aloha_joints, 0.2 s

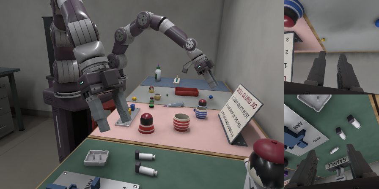R joints 33 12 24 85 18 33 -34, 503 -435 128, 47 -10 -88, 21 98 0, 57. L joints 0 22 26 75 11 21 -16, 639 178 103, 59 -6 -80, 11 99 1, 25. Torso joints 550. Base. Camera 749 -762 324, -45 84 -30, 88 48 1
[0.007, 0.376, 0.457, 1.313, 0.184, 0.362, -0.271, 0.27, 0.583, 0.202, 0.425, 1.486, 0.320, 0.576, -0.598, 0.61, 0.550, 0.000, 0.000, 0.000]

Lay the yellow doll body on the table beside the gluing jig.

[0.021, 0.503, 0.440, 1.170, 0.351, 0.455, -0.541, 0.27, 0.583, 0.203, 0.425, 1.486, 0.320, 0.577, -0.597, 0.61, 0.550, 0.000, 0.000, 0.000]
